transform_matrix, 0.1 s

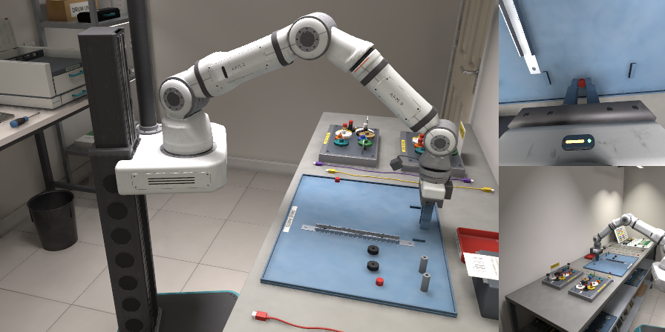R 655 -307 21, -1 0 -100, 33 94 0, 14. Base. Camera 174 -1234 615, 5 91 -42, 100 -5 0
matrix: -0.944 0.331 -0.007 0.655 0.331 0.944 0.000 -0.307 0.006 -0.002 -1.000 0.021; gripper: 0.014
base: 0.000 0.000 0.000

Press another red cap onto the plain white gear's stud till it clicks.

matrix: -0.944 0.331 -0.006 0.655 0.331 0.944 0.000 -0.307 0.005 -0.002 -1.000 0.027; gripper: 0.000
